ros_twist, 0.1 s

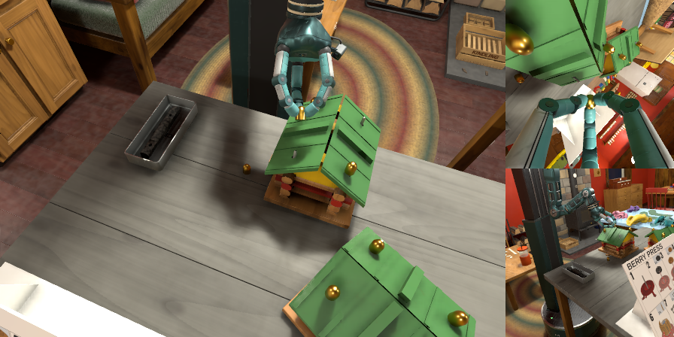R 437 -21 202, 82 -11 -56, 56 -4 83, 10, tips 0 -12 151, 13 7 151, -11 6 151. Base. Camera 818 -150 590, -56 8 -82, 10 99 2

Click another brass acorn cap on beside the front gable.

twist: {linear: {x: -0.016, y: 0.113, z: 0.004}, angular: {x: 1.48, y: 0.20, z: -0.82}}
gripper: {position: 0.045}
thumb: {thumb_x: 0.000, thumb_y: 0.000, thumb_z: 0.000}
index: {index_x: 0.000, index_y: 0.000, index_z: 0.000}
middle: {middle_x: 0.000, middle_y: 0.000, middle_z: 0.000}
cmd_vel: {linear: {x: 0.000, y: 0.000}, angular: {z: 0.00}}
